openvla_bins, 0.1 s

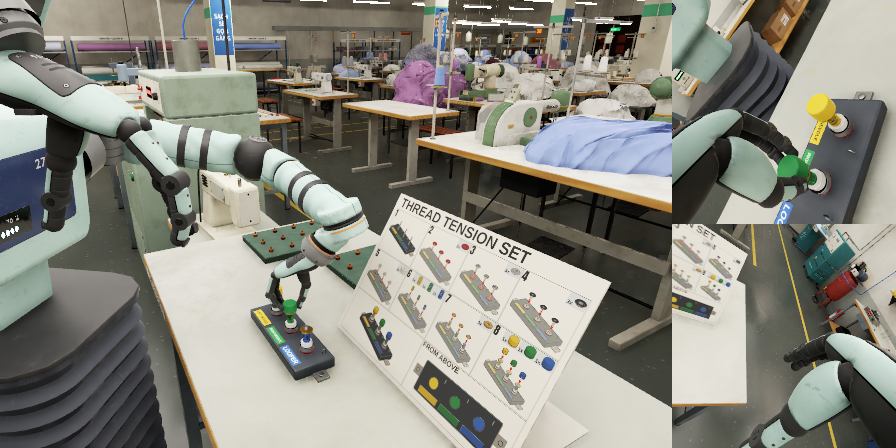R -153 -2 313, 1 93 37, 99 5 -14, 81, tips 13 -10 103, 18 89 104, 3 90 105. L -87 152 857, -1 93 36, 100 0 3, 18, tips 13 -24 104, 20 -54 105, 5 -56 105. Base. Camera 1336, -1 -93 -37

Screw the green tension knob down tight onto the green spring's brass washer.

128 128 128 128 128 128 255 128 128 128 128 128 128 128 128 128 128 128 128 128 127 128 11 128 132 129 129 126 128 128 126 128 128 128 128
